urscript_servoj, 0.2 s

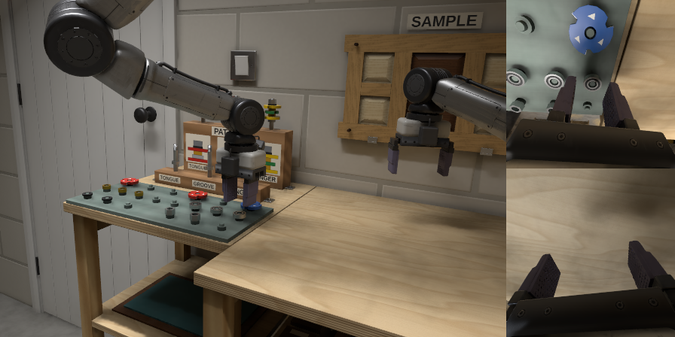R joints -13 8 -32 122 0 -106 32, 250 -99 129, 0 0 -100, 0 -100 0, 94. L joints -7 53 -51 118 25 -71 28, 202 277 58, 0 0 -100, -48 -88 0, 39. Torso joints 774. Base. Camera -631 189 325, 97 7 -24, 8 -100 3
servoj([-0.2349, 0.1438, -0.5504, 2.1214, -0.0026, -1.8472, 0.5663]) # right
rq_move(0) # right
servoj([-0.1244, 0.9237, -0.8946, 2.0585, 0.4374, -1.2314, 0.4890]) # left
rq_move(149) # left
set_torso([0.774])
set_base([0.000, 0.000, 0.0000])

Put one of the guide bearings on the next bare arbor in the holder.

servoj([-0.1583, 0.9067, -0.8755, 2.0384, 0.4148, -1.2156, 0.5623]) # left
set_base([0.000, 0.000, -0.0004])
